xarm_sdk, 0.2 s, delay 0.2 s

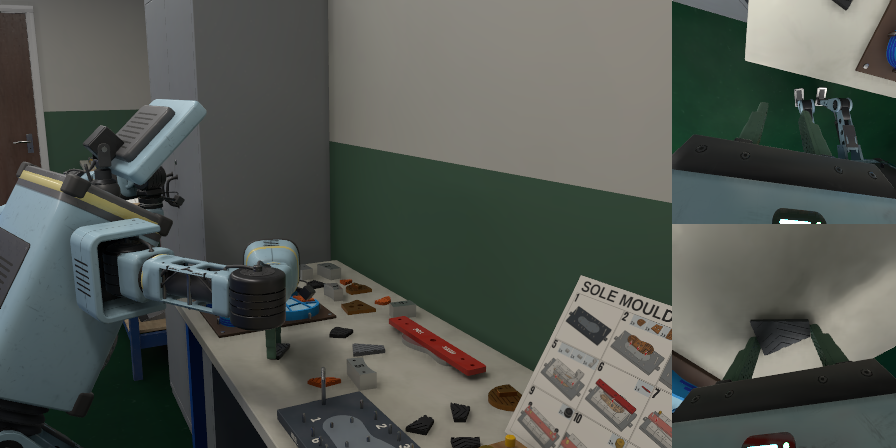R 354 -341 9, 0 -1 -100, -69 -72 1, 70. L 362 250 124, 0 0 -100, -28 -96 0, 44. Base. Camera -440 -1464 584, 64 74 -21, 75 -66 -1
right.set_servo_cartesian([353.7, -340.6, 9.5, 179.4, -0.5, -43.9])
right.set_gripper_position(538)
left.set_servo_cartesian([362.0, 250.3, 124.3, 179.8, -0.3, -16.3])
left.set_gripper_position(337)
base.move(0.0, 0.0, 0.0)

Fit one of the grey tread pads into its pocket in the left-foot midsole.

right.set_servo_cartesian([357.8, -331.9, 41.1, 179.4, -0.5, -43.4])
right.set_gripper_position(504)
left.set_servo_cartesian([362.0, 250.1, 124.2, 179.8, -0.3, -16.3])
